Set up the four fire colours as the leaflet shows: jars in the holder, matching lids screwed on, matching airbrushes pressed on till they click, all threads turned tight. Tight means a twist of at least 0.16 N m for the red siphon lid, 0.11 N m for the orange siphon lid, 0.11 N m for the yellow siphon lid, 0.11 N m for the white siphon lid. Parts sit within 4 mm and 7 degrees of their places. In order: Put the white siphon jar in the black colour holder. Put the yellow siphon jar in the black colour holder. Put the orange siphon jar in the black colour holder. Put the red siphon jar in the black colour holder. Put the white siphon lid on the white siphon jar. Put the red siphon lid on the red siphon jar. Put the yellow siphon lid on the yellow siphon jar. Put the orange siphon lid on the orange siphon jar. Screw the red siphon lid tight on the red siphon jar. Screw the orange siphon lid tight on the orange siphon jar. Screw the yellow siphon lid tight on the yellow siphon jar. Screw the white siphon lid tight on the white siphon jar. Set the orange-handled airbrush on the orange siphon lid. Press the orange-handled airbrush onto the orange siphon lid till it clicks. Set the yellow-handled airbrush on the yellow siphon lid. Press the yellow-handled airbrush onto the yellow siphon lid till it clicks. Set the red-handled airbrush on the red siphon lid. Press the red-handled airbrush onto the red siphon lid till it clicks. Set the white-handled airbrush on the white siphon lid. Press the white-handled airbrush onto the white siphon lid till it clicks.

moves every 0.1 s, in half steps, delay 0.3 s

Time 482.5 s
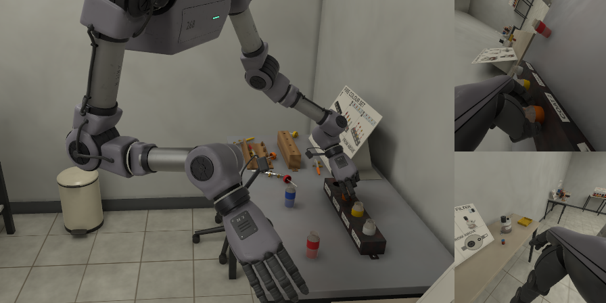C525 R536629404545588514529500404096t515488623i526605624m505606625r484606622l460602603e439599464 L612692581541591504489500599029t515477624i522433626m505433625r488457556l472460551e535591594

Lt500501500i500498500m500499500
Li500498500m500498500
Lt500504500i501494500m500495500
Lt501508500i501486499m500491500r500502504l500501504
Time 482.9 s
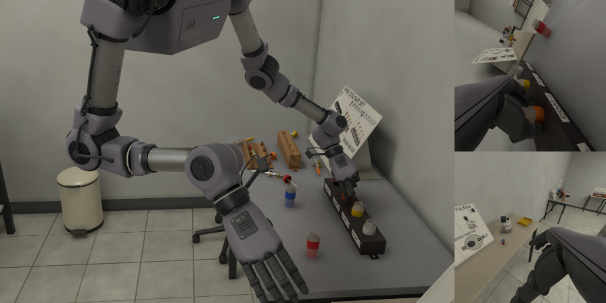C525 R536629404545588514529500404096t515488623i526605624m505606625r484606622l460602603e439599464 L612692581541591504489500599032t515479624i522432626m505432625r488457556l472460551e535591594

Lt500507500i502484499m500491500r500503506l501502505
Lt500504500i501486499r500503507l501502506
Lt499500500r500501506l500501505
Lt500499500
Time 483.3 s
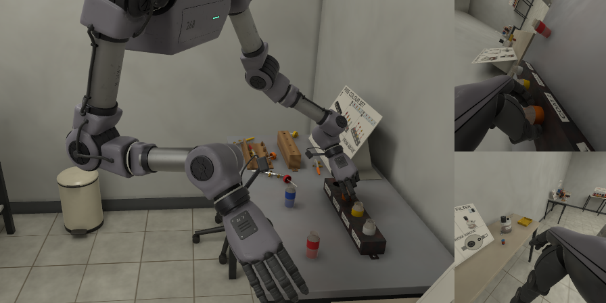C525 R536629404545588514529500404096t515488623i526605624m505606625r484606622l460602603e439599464 L612692581541591504489500599045t515484624i523424625m505425625r488458558l473461553e535591594

Li500499500
Li500501501r500500501l500500501
Li500502501
Li500504501
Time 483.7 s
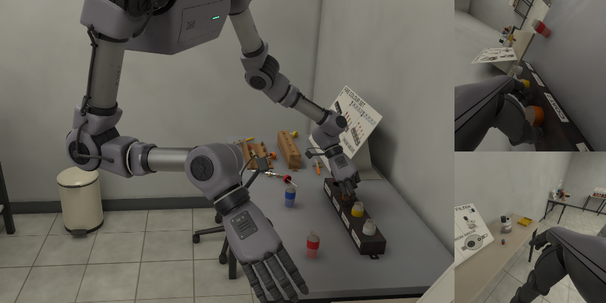C525 R536629404545588514529500404096t515488623i526605624m505606625r484606622l460602603e439599464 L611692581541591504489500599053t515486624i524414624m505421625r489460565l473463559e535591594

Li500504500
L497490501i500505500
L493470501i500505500
L485452494500502500500t500501500i500501500m500499500
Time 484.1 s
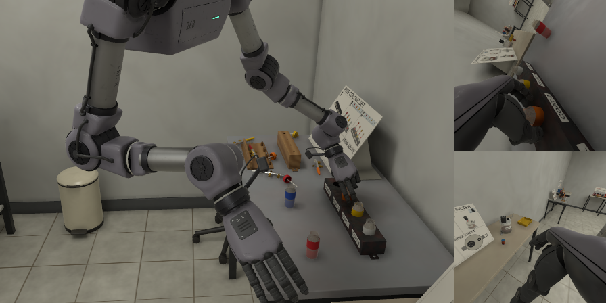C525 R536629404545588514529500404096t515488623i526605624m505606625r484606622l460602603e439599464 L611692581541591504489501599052t515486624i524416625m505421625r489460566l473463559e535591594

L474444481501506498500
L461456459499510497500
L448478433498516499500
L442496414498520499500
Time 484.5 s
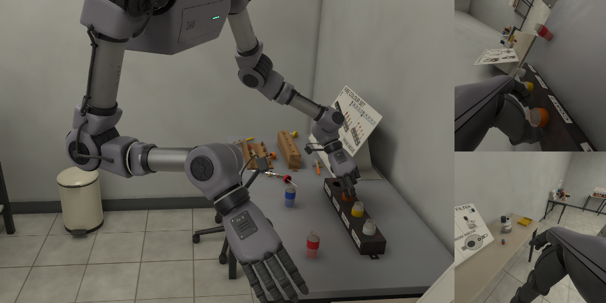C525 R536629404545588514530500404096t515488623i526605624m505606625r484606622l460602603e439599464 L609685580541591504490500600050t515486624i523420625m505420625r489460566l473463559e524590601

L439502410499522497500
L441504416499522497500
L438502412499522497500
L440502413498520499500
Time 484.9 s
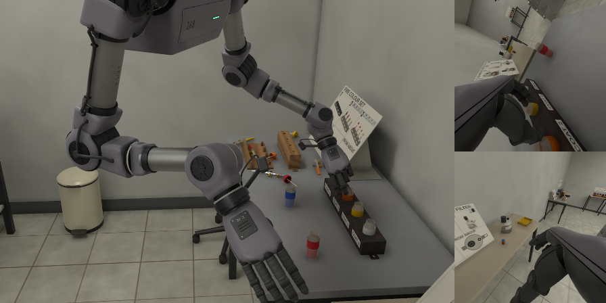C525 R536629404545588514529500404096t515488623i526605624m505606625r484606622l460602603e439599464 L599681566542591499502500600052t515486624i524420625m505420625r489460566l473463559e513593599

L439502415500520500500
L442502414501522498500
L442502414499522497500
L443502417498520499500
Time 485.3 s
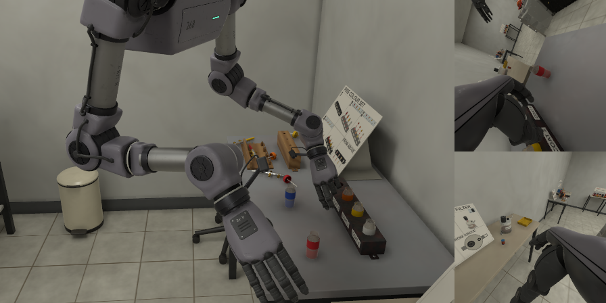C525 R536629404545588514529500404096t515488623i526605624m505606625r484606622l460602603e439599465 L586681547543590492518501598052t515486624i524420625m505420625r489460566l473463559e503597589

L442502419500520500500
L452502429500518500500
L465502447498514499500
L479500468
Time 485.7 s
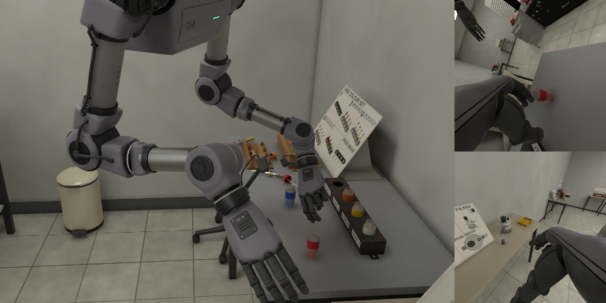C525 R536629404545588514529500404096t515488623i526605624m505606625r484606622l460602603e439599465 L573681529542589485533500594052t515486624i524420625m505420625r489460566l473463559e494600575

L489500487
hold
hold
hold
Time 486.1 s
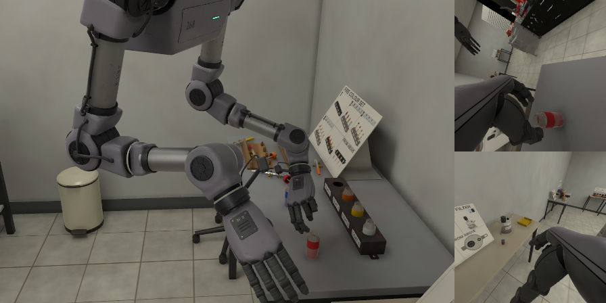C525 R536629404545588514529500404096t515488623i526605624m505606625r484606622l460602603e439599465 L567682519542589481540500591052t515486624i524420625m505420625r489460566l473463559e490601568

hold
L509518496
L517534493
L521538491500502500500
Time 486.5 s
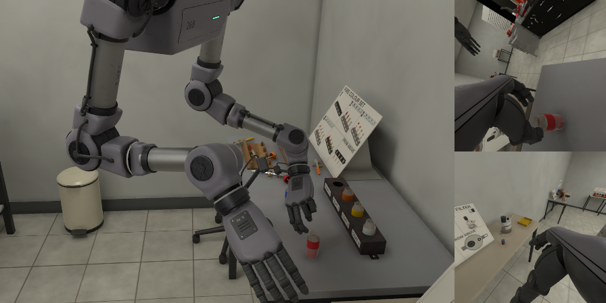C525 R536629404545588514529500404096t515488623i526605624m505606625r484606622l460602603e439599464 L566682519542589481540500592052t515486624i524420625m505420625r489460566l473463559e490601568

L517536493
L516534495
L515530494
L509518496
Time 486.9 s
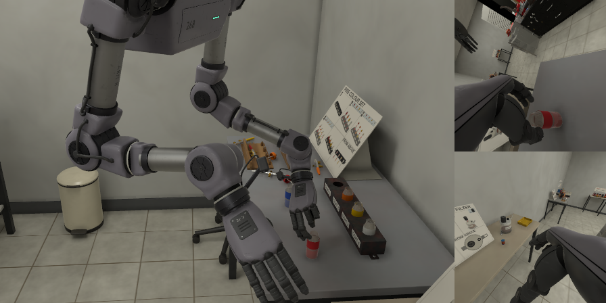C525 R536629404545588514529500404096t515488623i526605624m505606625r484606622l460602603e439599465 L570688518541589481541500591052t515486624i524420625m505420625r489460566l473463559e497602566

hold
hold
Lt500498500i500502500m500501500
Lt500495500i500505500m500505500
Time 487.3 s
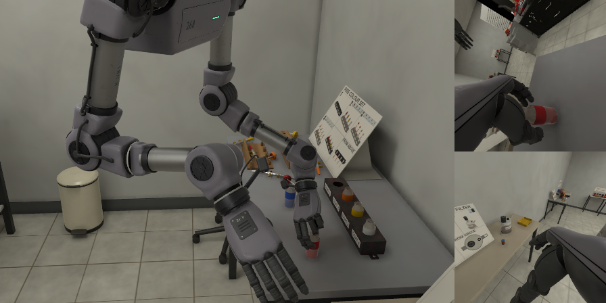C525 R536629404545588514529500404096t515488623i526605624m505606625r484606622l460602603e439599465 L572693517541589481541500591052t515486624i524420625m505420625r489460566l473463559e502603564

hold
Lt500495500i500505500m500505500
Lt500496500i500505500m500505500
Lt500496500
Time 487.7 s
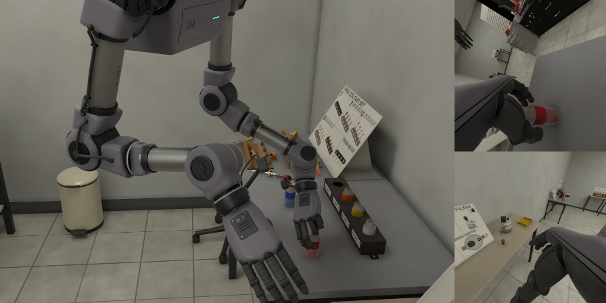C525 R536629404545588514529500404096t515488623i526605624m505606625r484606622l460602603e439599464 L572693517541589481541500591046t515484624i523423625m505423625r489460566l473463559e502603564

Lt500496500i500504500m500505500
Lt500496500i500504500m500504500
Lt500496500i500504500m500504500
Lt500501500i500502500m500505500
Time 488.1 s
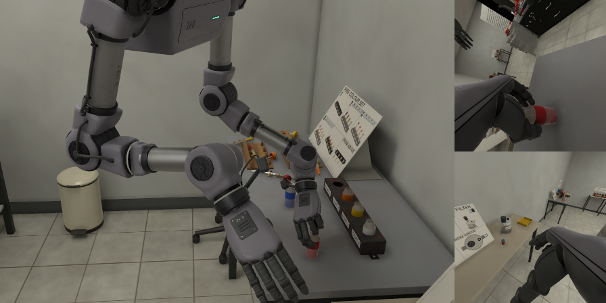C525 R536629404545588514529500404096t515488623i526605624m505606625r484606622l460602603e439599464 L572693517541589481541500591036t515479624i523428625m505428625r489460566l473463559e502603564

Lt500497500m500501500
Lt501492498i500503499m500502499r500500498l500500498
Lt501488498i500504499r500500497
Lt501491498i500503499l500500497
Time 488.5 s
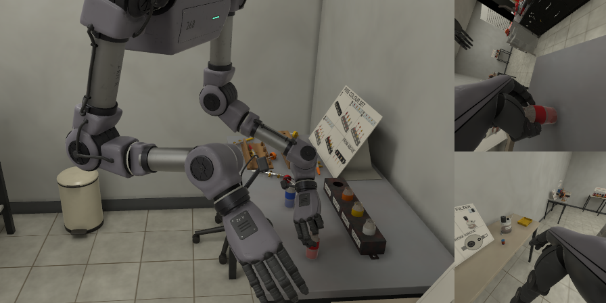C525 R536629404545588514529500404096t515488623i526605624m505606625r484606622l460602603e439599464 L572693517541589481541500591032t515478625i522431625m505432625r489460566l473463559e502603564

Li500505499m500504499r500500497
Lm500505499r500500497l500500498
Ll500500498
Lr500500497l500500498
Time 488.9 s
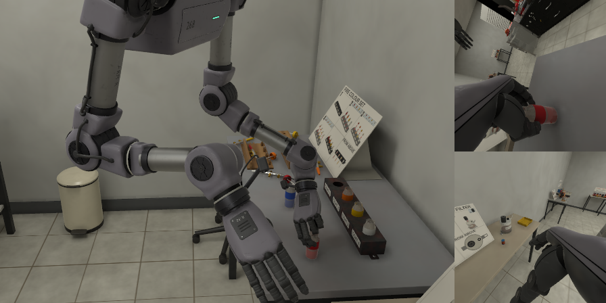C525 R536629404545588514529500404096t515488623i526605624m505606625r484606622l460602603e439599464 L572693517541589481541500591030t515476624i523430625m505431625r489460563l473463557e502603564

hold
L500496500r500499498l500499498
L501476503
L503456511500496500500
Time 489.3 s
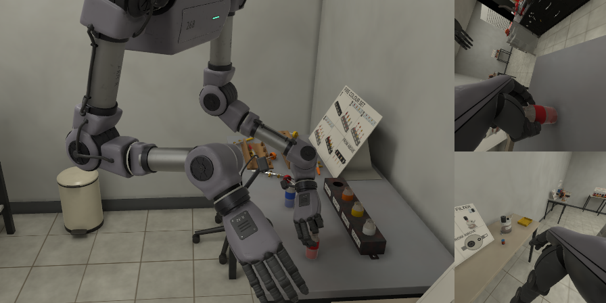C525 R536629404545588514529500404096t515488623i526605624m505606625r484606622l460602603e439599464 L572693517541589481541500591030t515476624i522431625m505432625r489460559l473463554e502603564

L516454538502488501500r500499499l500499499
L527466567502482501500
L538478586500476500500t500490498i500505499r500499498l500499499
L539484596500472500500t500492498r500499499l500499499
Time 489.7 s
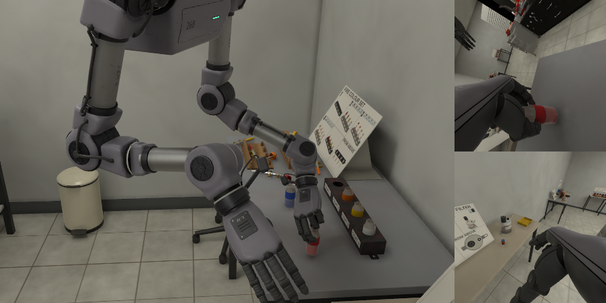C525 R536629404545588514529500404096t515488623i526605624m505606625r484606622l460602603e439599464 L573687518542589482539500592030t515476624i522431625m505432625r488459558l473462553e498602568

L541488597500472500500
L543488598500472500500
L543488598500472500500t501492499
L540488599500472500500
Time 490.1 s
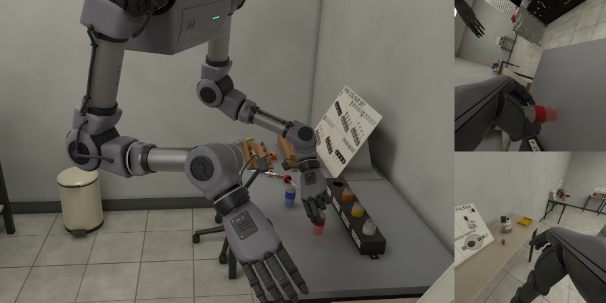C525 R536629404545588514530500404096t515488623i526605624m505606625r484606622l460602603e439599464 L580683537543590490522500598030t515476624i522431625m505432625r488458556l472460551e500599584

L539488596500474500500
L541488597502474501500
L543488598502472501500
L542488595501472498500
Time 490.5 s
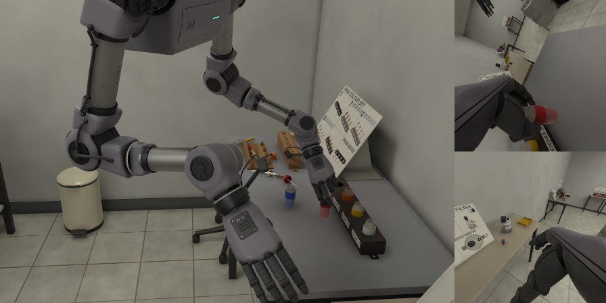C525 R536629404545588514530500404096t515488623i526605624m505606625r484606622l460602603e439599464 L589680558544590499502500600030t515477624i522431625m505432625r488458556l472460551e504593599

L541486597501472498500
L542488600500472500500
L543488598502472501500
L542490591502474501500
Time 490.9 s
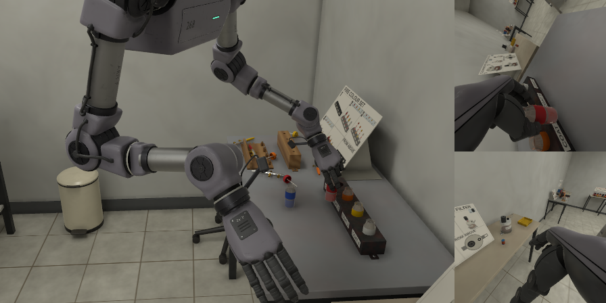C525 R536629404545588514530500404096t515488623i526605624m505606625r484606622l460602603e439599464 L598678579543590508482500598030t515477624i522431625m505432625r488458556l472460551e510586610

L535496578500478500500t500490498m500504498
L526504562500482500500t500491498i500504499
L514520537502488501500
L508532515
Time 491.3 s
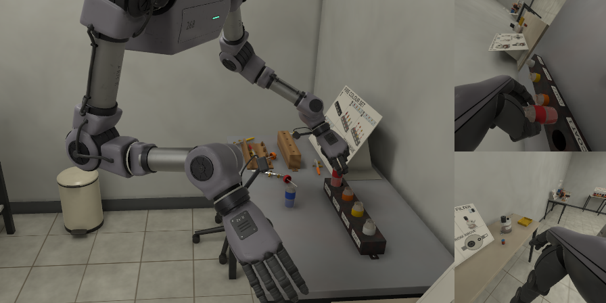C525 R536629404545588514530500404096t515488623i526605624m505606625r484606622l460602603e439599464 L606675599540590517463499593030t515477624i522431625m505432625r488458556l472460551e517581616

L501524503
Lt501490498i500505499
Lt501491499
Lt501492499i500504500
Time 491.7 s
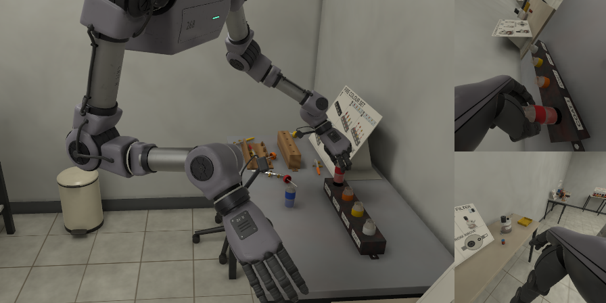C525 R536629404545588514529500404096t515488623i526605624m505606625r484606622l460602603e439599465 L609680606538590519456499590030t514476624i522431625m505432625r488458556l472460551e521582613

hold
L500502500
hold
hold
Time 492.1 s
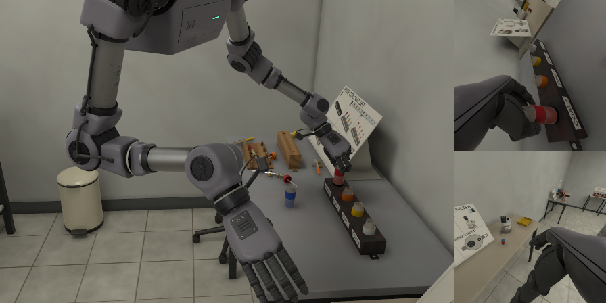C525 R536629404545588514529500404096t515488623i526605624m505606625r484606622l460602603e439599464 L609680606538590520457499590030t515476625i522431625m505432625r488458556l472460551e521582613

L500498500497500501500
hold
L499502502497500501500
L499508502
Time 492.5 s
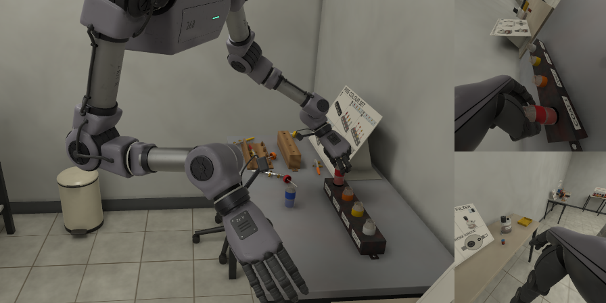C525 R536629404545588514529500404096t515488623i526605624m505606625r484606622l460602603e439599464 L609680606538590520457499590030t515476625i522431626m505432625r488458556l472460551e521582613

L500510500
L500510500
L500508500
L500508500
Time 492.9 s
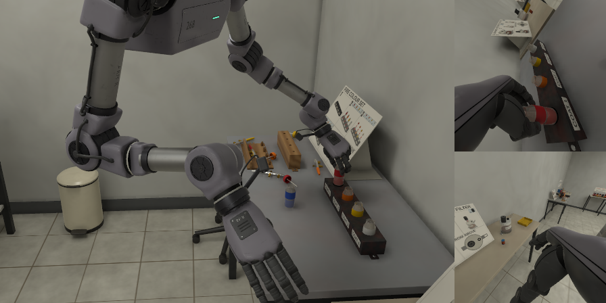C525 R536629404545588514529500404096t515488623i526605624m505606625r484606622l460602603e439599464 L609681606538591518457500590030t515476625i522431626m505432625r488458556l472460551e522583613

hold
hold
hold
hold
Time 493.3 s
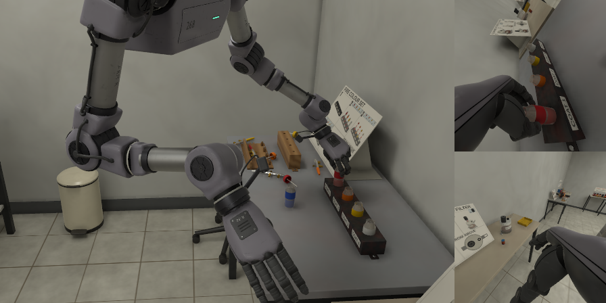C525 R536629404545588514529500404096t515488623i526605624m505606625r484606622l460602603e439599465 L609683606538591518457500590030t515476625i522431626m505432625r488458556l472460551e523583611

hold
L501512503
L501522503
L500528500
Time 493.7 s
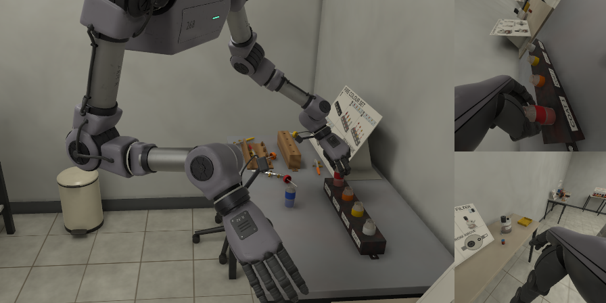C525 R536629404545588514529500404096t515488623i526605624m505606625r484606622l460602603e439599464 L609683606538591518457500590030t515476625i522431626m505432625r488458556l472460551e523583611

L500528500499500502500
L500528500
L503524499
L500516500
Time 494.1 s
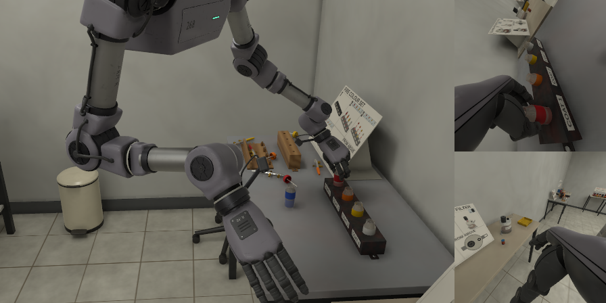C525 R536629404545588514529500404096t515488623i526605624m505606625r484606622l460602603e439599465 L609688606538591518457500590030t515476625i522431626m505432625r488458556l472460551e528586607

hold
hold
hold
Lt501494499m500502500
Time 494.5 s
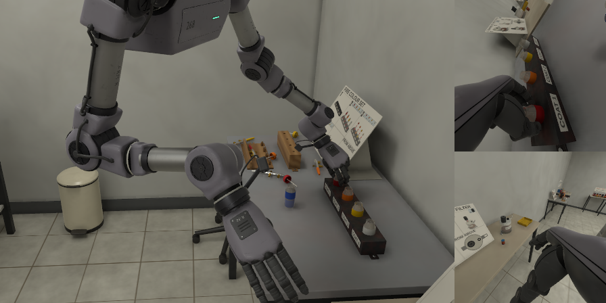C525 R536629404545588514529500404096t515488623i526605624m505606625r484606622l460602603e439599465 L609692606537591517457500590030t515476625i522431626m505432625r488458556l472460551e532586604

Lt500498500i500501500m500501500
Lt500501500i500499500m500499500
hold
Lt500501500i500499500m500499500
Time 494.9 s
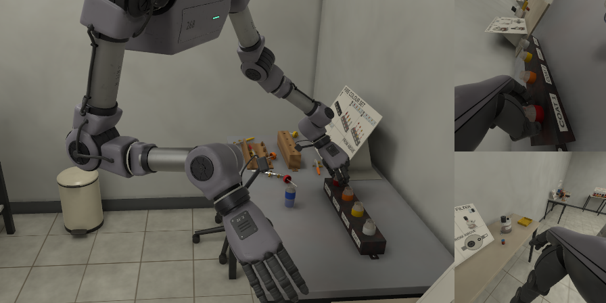C525 R536629404545588514529500404096t515488623i526605624m505606625r484606622l460602603e439599464 L609692606537591518457500590030t515476625i522431626m505432625r488458556l472460551e532587604

Lt500501500i500499500m500499500
Lt500503500i500497500m500497500
Lt500506500i501493500m500493500r500501503l500501502
Lt500507500i501491500m500491500r500501505l500501504
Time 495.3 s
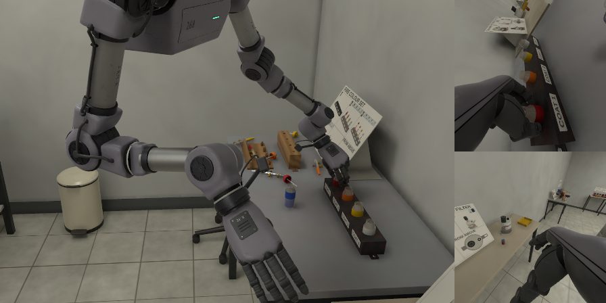C525 R536629404545588514529500404096t515488623i526605624m505606625r484606622l460602603e439599464 L609692606537591518457500590033t515478625i523430626m505430625r488458556l472460551e532587604

Li501494500r500501505l500501504
Lr500501505l500501505
Lr500501505l500501504
Ll500501503
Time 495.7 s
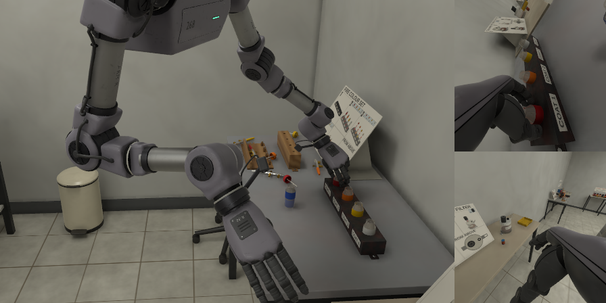C525 R536629404545588514529500404096t515488623i526605624m505606625r484606622l460602603e439599464 L609692606537591518457500590047t515484625i523422626m505423625r488459560l473461554e532587604

hold
Ll500500501
hold
hold
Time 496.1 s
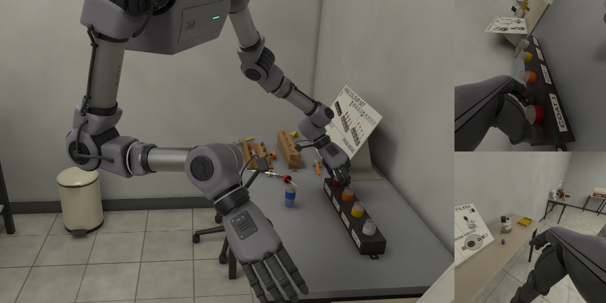C525 R536629404545588514529500404096t515488623i526605624m505606625r484606622l460602603e439599464 L609692606537591518457500590050t515486625i523421626m505421625r489460565l473462559e532587604

L496478500
L490454497499498502500
L481444494495494504500
L478450486492490507500
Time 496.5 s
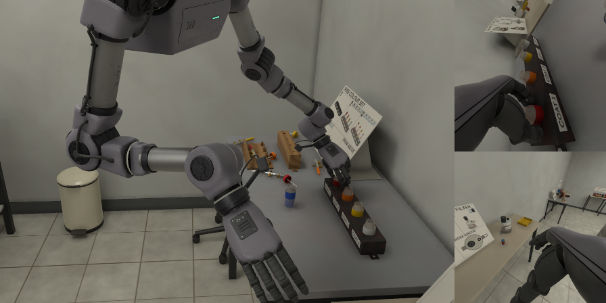C525 R536629404545588514529500404096t515488623i526605624m505606625r484606622l460602603e439599464 L609692606537591518457500590050t515486625i523421626m505421625r489460566l473462559e530586605

L476476482485484510500
L473500483481478515500
L473512483477474517500
L470512484478474520500
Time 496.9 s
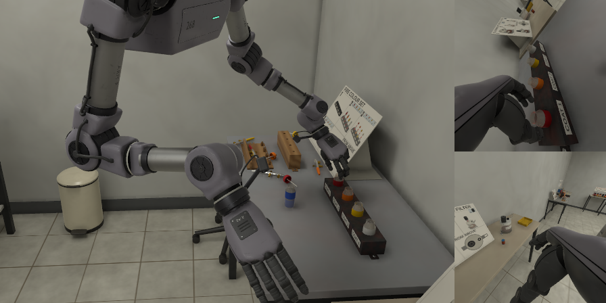C525 R536629404545588514530500404096t515488623i526605624m505606625r484606622l460602603e439599464 L605681604532593516452502588050t515486625i523421626m505421625r489460566l473462559e519582614

L471512487479474518500
L474512486480476516500
L479510489483482514500
L486508492488488509500
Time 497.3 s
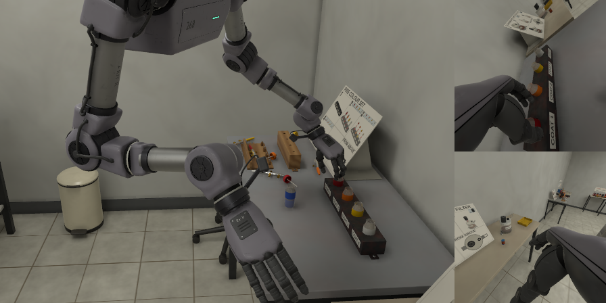C525 R536629404545588514529500404096t515488623i526605624m505606625r484606622l460602603e439599464 L598683601518598505436508576050t515486625i523421626m505421625r489460566l473462559e516582614

L493504496495492504500
hold
L498500499500500500500
hold
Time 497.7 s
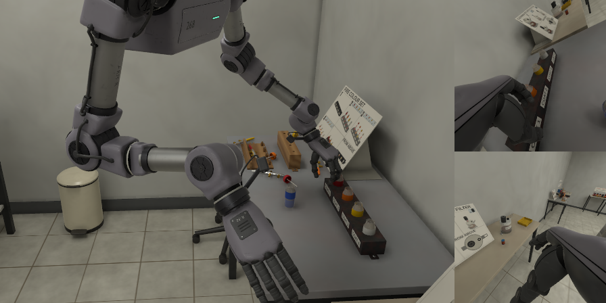C525 R536629404545588514529500404096t515488623i526605624m505606625r484606622l460602603e439599464 L594686598509599496426509567050t515486625i523421626m505421625r489460566l473462559e515583614

hold
B499501501
B492504506
B480508517
